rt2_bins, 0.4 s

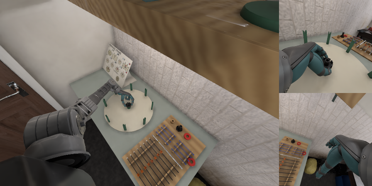R 361 -49 1301, 0 0 -100, 100 0 0, 96, tips 15 -12 123, 21 106 124, 4 106 125, -13 107 122. L 312 589 837, -7 -67 -74, -99 12 -1, 41, tips 15 -18 124, 24 -75 125, 6 -74 125, -10 -43 56. Base. Camera 190 70 1641, 25 58 -78, 92 -40 0

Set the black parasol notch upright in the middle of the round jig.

0 128 128 128 128 128 128 0 128 128 128 128 128 128 128 128 128 128 128 128 128 128 128 128 128 128 104 128 142 129 129 116 128 128 116 129 128 129 130 128 128 128
